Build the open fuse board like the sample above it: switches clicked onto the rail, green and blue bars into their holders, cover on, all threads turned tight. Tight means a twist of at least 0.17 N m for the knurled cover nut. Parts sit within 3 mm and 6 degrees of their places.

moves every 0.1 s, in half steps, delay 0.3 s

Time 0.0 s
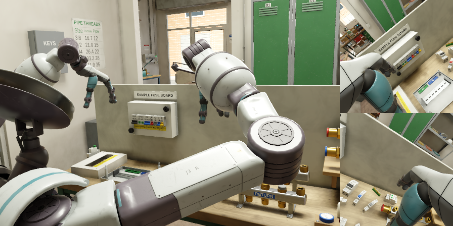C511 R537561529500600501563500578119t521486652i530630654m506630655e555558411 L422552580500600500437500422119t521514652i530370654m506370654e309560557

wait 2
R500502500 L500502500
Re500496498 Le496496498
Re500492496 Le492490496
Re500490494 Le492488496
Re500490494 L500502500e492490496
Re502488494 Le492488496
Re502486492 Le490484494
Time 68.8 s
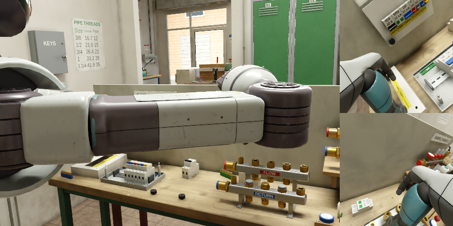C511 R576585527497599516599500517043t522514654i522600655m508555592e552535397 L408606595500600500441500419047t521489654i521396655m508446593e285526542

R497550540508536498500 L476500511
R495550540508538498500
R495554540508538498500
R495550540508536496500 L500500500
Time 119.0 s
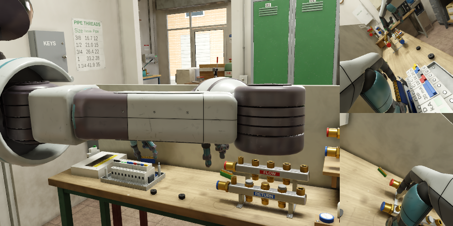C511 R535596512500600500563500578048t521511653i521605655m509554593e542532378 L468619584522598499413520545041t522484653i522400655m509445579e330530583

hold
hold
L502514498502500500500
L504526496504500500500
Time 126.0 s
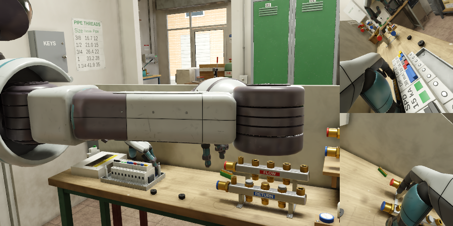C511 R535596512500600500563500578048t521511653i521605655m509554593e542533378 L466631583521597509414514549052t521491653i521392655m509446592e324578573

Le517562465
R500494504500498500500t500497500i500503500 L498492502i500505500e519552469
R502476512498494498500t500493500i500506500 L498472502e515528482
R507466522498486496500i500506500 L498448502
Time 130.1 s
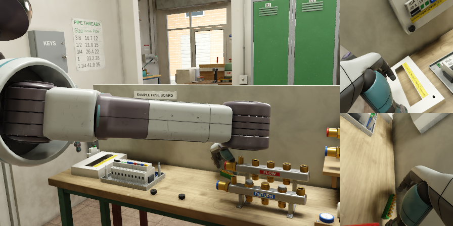C511 R555628569526595519444499583057t521505653i521611655m509554593e544549432 L395606600500600500454500411049t521490653i521395655m509446592e276588552

hold
Rt500504500i500499500
Rt500507500i500495500
hold
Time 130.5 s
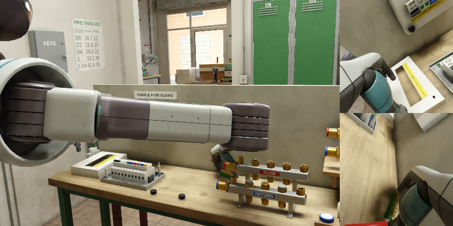C511 R555631569526595519444499583057t521505653i521611655m509554593e544550433 L395606600500600500454500411049t521490653i521395655m509446592e276588552

Rt501506500i500495500
Rt501505500i500495500
Rt500505500i500495500
Rt500504500i500495500
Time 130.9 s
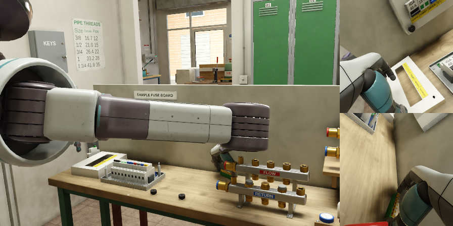C511 R555631569526595519444499583049t521511653i521606655m509554593e544550433 L395606600500600500454500411049t521490653i521395655m509446592e276588552

Ri500497500
Rt501511500i501489500m500500497
Rt501519498i502481498m500499496
Rt501521498i502479498
Rt502523497i503478497m500500496
Rt501519498i502481498m500500496
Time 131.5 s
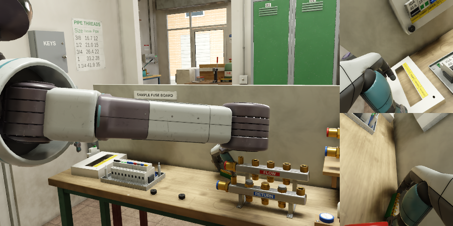C511 R555631569526595519444499583043t521515653i521602655m509555592e544550433 L395606600500600500454500411049t521490653i521395655m509446592e276588552

Rt501514499i501486499m500500496
Rt501509499i501491499m500500496
Rt501507500i501494500m500501498
Rm500501501
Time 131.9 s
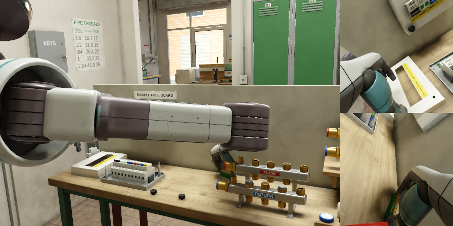C511 R555631569526595519444499583041t521516653i521601655m509554587e544550433 L395606600500600500454500411049t521490653i521395655m509446592e276588552

hold
Rm500500503
hold
hold
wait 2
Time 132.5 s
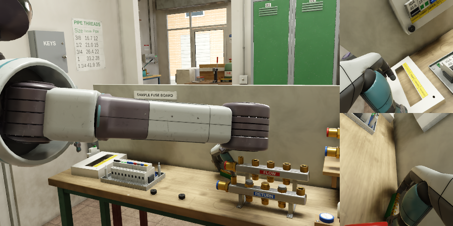C511 R555631569526595519444499583042t521516653i521602655m509555587e544550433 L395606600500600500454500411049t521490653i521395655m509446592e276588552

R498482498
R490462494
R468446489500498502500
R444444486498494504500t501507499i501492499
R420450491498492504500e504474488
R408456499498490504500t501509499i501491499m500500499e502476500
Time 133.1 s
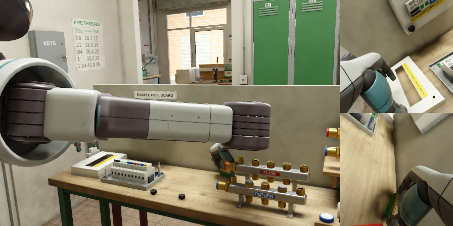C511 R554627569526595519444499583040t522517654i521600655m509555587e544548431 L396606600500600500454500411049t521490653i521395655m509446592e276588552

R402464505496488506500t500511499i501490500e500482512
R400474509494488508500e499490522
R400474515494488508500t500513499i501488499m500500498e497492528
R398474517496486508500e493494538
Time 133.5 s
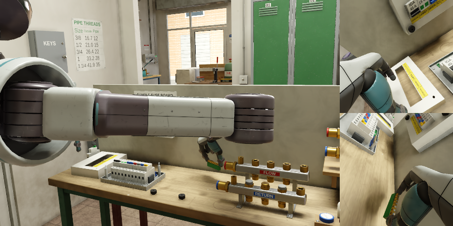C511 R541617567523595519440498580039t522517653i522599654m509555587e545543428 L395606600500600500454500411049t521490653i521395655m509446592e276587552

R397480519496486506500t500515498i501486498m500500498e491496542
R399484519496486506500e491498544
R399488521494486508500t501517498i502484498m500500498e488500554
R399488523494488508500e486500556
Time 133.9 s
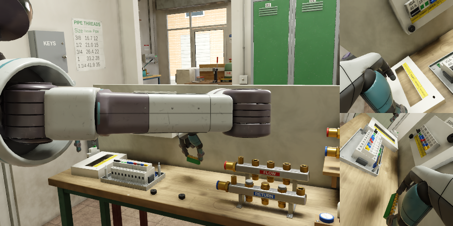C511 R517611570516597518432498573039t522518653i522599655m509555585e545541434 L396606600500600500454500411049t521490653i521395655m509446592e276588552

R399486527496488506500t501518498i502482498m500500498e482498561
R399494527496486506500t501519497i502481498m500501498e480504565
R399494529494486506500t501520497i502480498e476506569
R399498531494486506500t502521497i503479497m500501498e472508571
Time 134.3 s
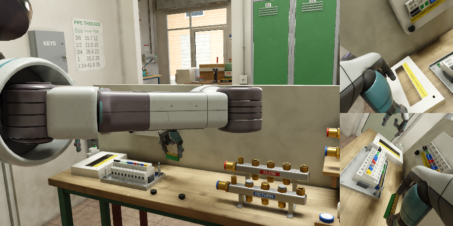C511 R497608573511598516426497567038t521518653i521599654m509555583e542540445 L395606600500600500454500411049t521490653i521395655m509446592e276587552

R399502535496486506500t502522497i503478497e466508573
R401510537494486506500e462512575
R405518541494486506500e456518579
R415528545494488506500e454526577
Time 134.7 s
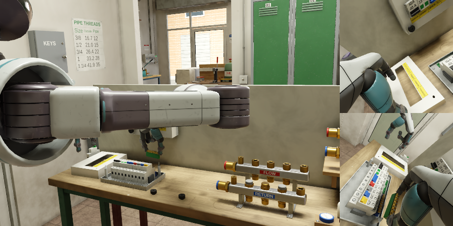C511 R473607580505599513419496559038t521518653i521599655m509556581e537541459 L395606600500600500454500411049t521490653i521395655m509446592e276588552

R441540544496490504500e458532563
R467554537e465536543
R489552522500498502500e479532521
R498540508
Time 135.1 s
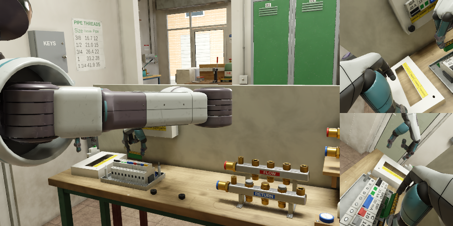C511 R453610589499600509414495551039t522518653i522599655m509556580e528545476 L395606600500600500454500411049t521490653i521395655m509446592e276588552

R502524498
hold
R500500500
hold
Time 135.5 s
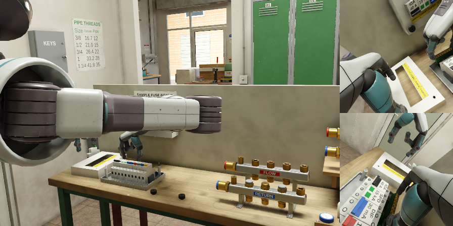C511 R449620595498600507413495548039t522518653i522599655m509556580e523551482 L395606600500600500454500411049t521490653i521395655m509446592e276588552

hold
hold
hold
R500498500
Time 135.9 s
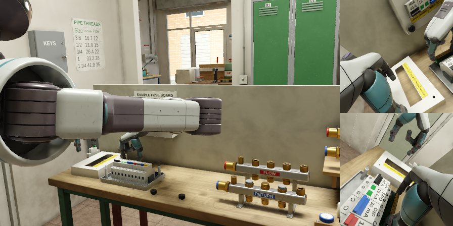C511 R449622594498600508413494548039t522518653i522599655m509556580e523552482 L395606600500600500454500411049t521490653i521395655m509446592e276588552

R500498500
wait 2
R502510498502500500500
R506520498
R506524498502500502500
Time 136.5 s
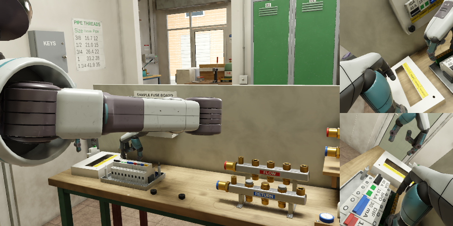C511 R449622595498600508413494548039t522518653i522599655m509556580e523552482 L395606600500600500454500411049t521490653i521395655m509446592e276588552

R504516500
R502514500
R500512500
R500510500
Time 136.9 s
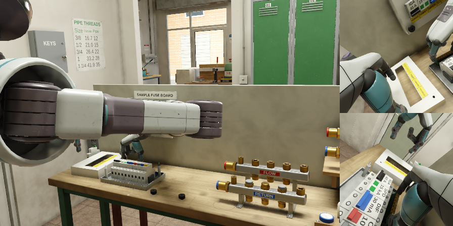C511 R450625594497600509413493548039t522518653i522599655m509556580e523554481 L395606600500600500454500411049t521490653i521395655m509446592e276588552

R500506502
R502504504
R502504506
R502502506
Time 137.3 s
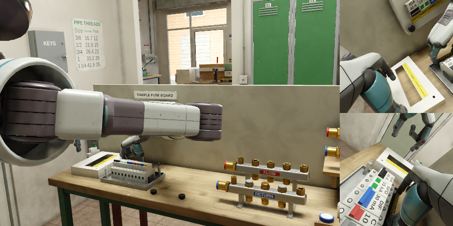C511 R450628594497600509413493548039t522518653i522599655m509556580e523556481 L395606600500600500454500411049t521490653i521395655m509446592e276588552

R504502506
R504502502
R504502500
R506502498
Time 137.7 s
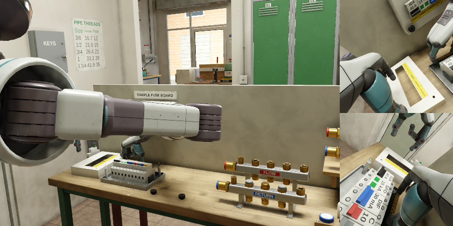C511 R450628595497600509413493548039t522518653i522599655m509556580e523557481 L395606600500600500454500411049t521490653i521395655m509446592e276588552

R506502498
R502502496506500496500e508488494
R498502494510500492500
R494504492512500488500
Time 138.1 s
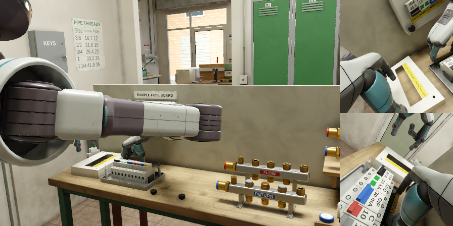C511 R451628595497600509413493548038t522519653i522599655m509556580e523557481 L395606600500600500454500411049t521490653i521395655m509446592e276588552

R492508492510498486500
R492510494506498490500
R496514496
R498516498500500498500
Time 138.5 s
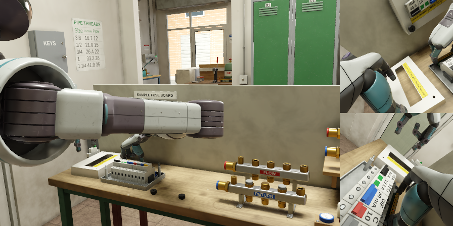C511 R450628594503599516412495548038t521519653i522599655m509556580e524554480 L395606600500600500454500411049t521490653i521395655m509446592e276588552

R498520500498500498500
R500526500
R502530502
R502532502
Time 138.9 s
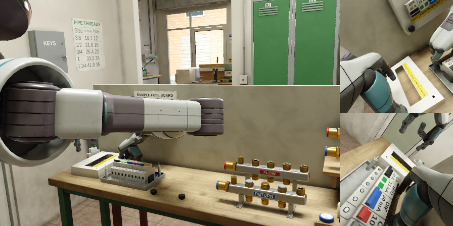C511 R449629593507598517412498547038t522518653i521599655m509556580e525552480 L395606600500600500454500411049t521490653i521395655m509446592e276588552

R502534502
hold
Rt502519498i503483498m500500499
R504524502t502514499i502488499m500499500
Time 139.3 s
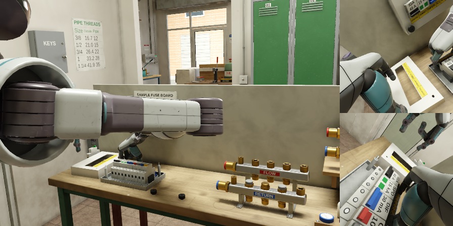C511 R449629593508598517412499547039t521518653i521598654m509556580e524553480 L395606599500600500454500411049t521490653i521395655m509446592e276588552

R502512502t501509500i501493500m500499502e500498500
R502502502t501507500i501495500m500499504
R502494500m500499505
R502494500i501493500m500500504
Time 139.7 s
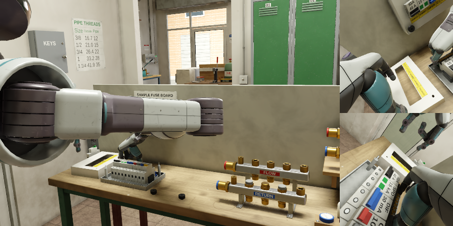C511 R449629593508598517412499547039t521517653i521598654m509555579e524553480 L395606600500600500454500411049t521490653i521395655m509446592e276588552

Rt500509499i501491499
hold
Rt499510499i501489499
R500496502t499511499i501488499m500500499
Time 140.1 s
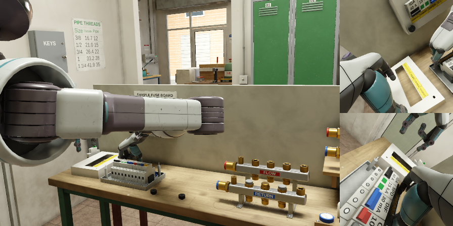C511 R449629593508598516412499547039t522517653i522599655m509554584e525551480 L395606600500600500454500411049t521490653i521395655m509446592e276588552

R500494502t499512499i501487499
R500492500t499513499i501486499
Rt499515498m500500499
Ri501485498m500500498
Rt499516498i501484498
Rt499517498i501482498m500500498
Rt499513498i501486498
R500496502t500504500i501496500m500500501
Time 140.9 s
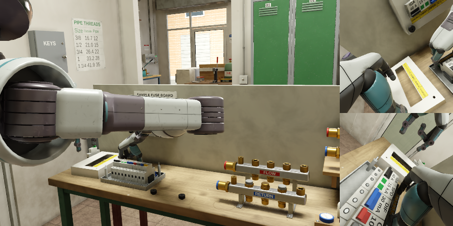C511 R449628593508598516412499547038t522518654i522599655m509555584e525551480 L395606600500600500454500411049t521490653i521395655m509446592e276587552

R500498502t500499500i500501500m500500501
hold
R500500500t499500500i499501500
Rt499500500i500501500
Rt499497500i500503500
Rt499494500i500506500m500500503
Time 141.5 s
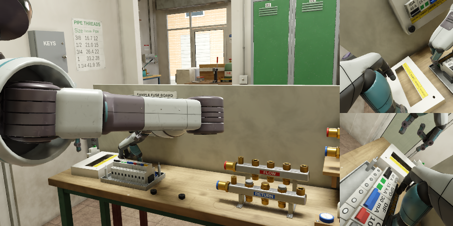C511 R449628593507598517412499547042t522516654i522601655m509555583e524551480 L395606600500600500454500411049t521490653i521395655m509446592e276587552

Ri500504500m500499506
Rt500497500m500500507
Rm500500506
Rt500498499m500500504 Lt500501500i500499500
L500502504500492500500
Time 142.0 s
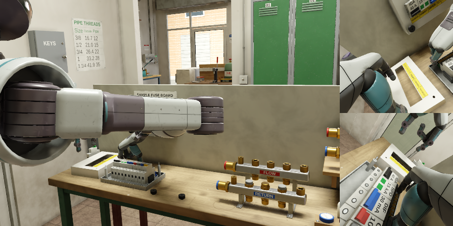C511 R449628593507598517412499547047t522512654i522605655m509554587e524551480 L395606600500600500454500411049t521490653i521395655m509446592e276587552

L500506506500484500500
Rt500497500m500500501 L500510510500476500500
L500512514500470500500
L499512516500464500500
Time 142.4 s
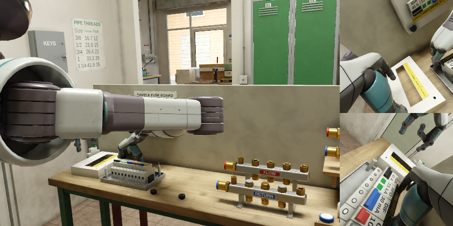C511 R449628593507598517412499547047t521512653i522605655m509554592e524551480 L395606601500600500457500410050t521490653i521394655m509446592e277588552

Rt500497500 L499512516500462500500
Rt500496500 L501512516500462502500
L501512516500462502500
L499514516502462502500e538516509
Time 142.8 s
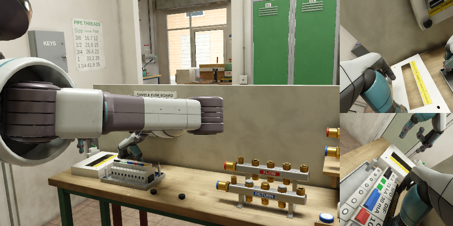C511 R449628593508598516412499547047t521512653i522605655m509554593e524551480 L395609604501600499479500402050t521491653i521394655m509446592e282592553

L499514516502462502500e538514509
L501514516500462500500e542516509
Rt500496500 L501512516500462500500
L501512516500462502500e540510509
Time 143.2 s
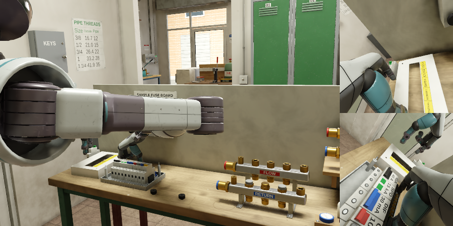C511 R449628593507598516412499547048t521512653i522605655m509554593e524551480 L395611607500600499503499400050t521491653i521394655m509446592e290596554

L503510516500464502500e519466529
L503512516500466502500e496412554
Rt500495500 L499512516502464500500e490384564
L499512516500462500500e500386558
